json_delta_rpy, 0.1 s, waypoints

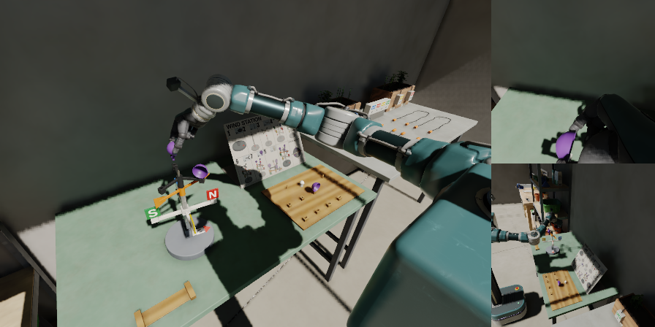R 696 94 339, -1 53 -85, 98 -14 -10, 23, tips 15 20 125, 15 71 126, 6 44 68, -10 42 60, -22 40 55. Base. Camera 88 270 683, 67 -49 -56, -58 -81 2

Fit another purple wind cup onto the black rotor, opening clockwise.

{"arm": {"position": {"x": 0.7, "y": 1.1, "z": -9.0}, "rotation": {"roll": 0.0, "pitch": -0.2, "yaw": -0.7}, "grip": 0.09, "thumb": {"thumb_x": -0.1, "thumb_y": 5.2, "thumb_z": -1.4}, "index": {"index_x": 0.3, "index_y": -5.1, "index_z": -1.2}, "middle": {"middle_x": 0.0, "middle_y": -0.4, "middle_z": 0.4}, "ring": {"ring_x": -0.1, "ring_y": -0.3, "ring_z": 0.3}, "little": {"little_x": 0.5, "little_y": 0.0, "little_z": 0.9}}, "base": {"forward": 0.1, "left": -0.3, "turn_left": 0.0}}
